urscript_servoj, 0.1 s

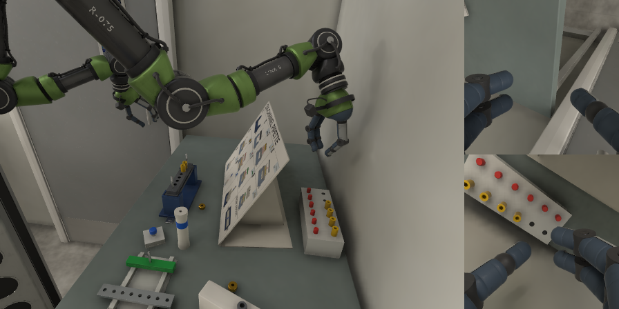R joints 14 30 80 -37 -99 -110, 624 -413 235, 2 5 -100, 6 100 6, 18, tips 0 -18 146, 12 17 147, -12 17 146. L joints -7 -22 129 -18 -108 -40, 386 198 166, 50 -19 -85, -56 67 -48, 50, tips 0 34 146, 12 -33 147, -12 -33 147. Torso joints 792. Base. Camera 74 -750 533, 53 70 -47, 80 -60 2
servoj([0.2414, 0.5316, 1.3931, -0.6372, -1.7324, -1.9133]) # right
rq_move(219) # right
set_thumb([0.000, -0.018, 0.146]) # right
set_index([0.012, 0.017, 0.147]) # right
set_middle([-0.012, 0.017, 0.146]) # right
servoj([-0.1201, -0.3792, 2.2595, -0.3089, -1.8803, -0.6995]) # left
rq_move(154) # left
set_thumb([0.000, 0.034, 0.146]) # left
set_index([0.012, -0.033, 0.147]) # left
set_middle([-0.012, -0.033, 0.147]) # left
set_torso([0.792])
set_base([0.000, 0.000, 0.0000])

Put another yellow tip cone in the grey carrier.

servoj([0.2767, 0.5469, 1.1407, -0.6543, -1.5540, -1.7072]) # right
set_middle([-0.012, 0.018, 0.146]) # right
rq_move(153) # left
set_thumb([0.000, 0.035, 0.146]) # left
set_base([0.000, 0.000, 0.0006])
